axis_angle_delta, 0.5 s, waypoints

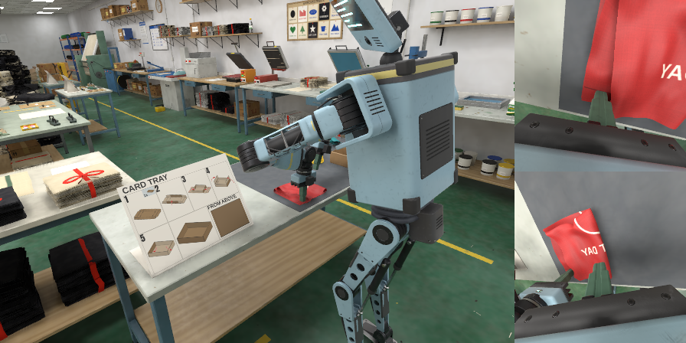R 352 -18 900, 1 34 -94, 0 -94 -34, 0. L 289 141 817, -1 6 -100, 1 -100 -6, 0. Base. Camera -525 1045 1474, 72 -58 -40, -64 -76 -5

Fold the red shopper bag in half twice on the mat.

right position: 0.0 0.0 0.0; gripper: 0.0
left position: 0.0 0.5 1.0; rotation: 0.14 -0.99 0.04 0.3
base: 0.0 0.0 0.0
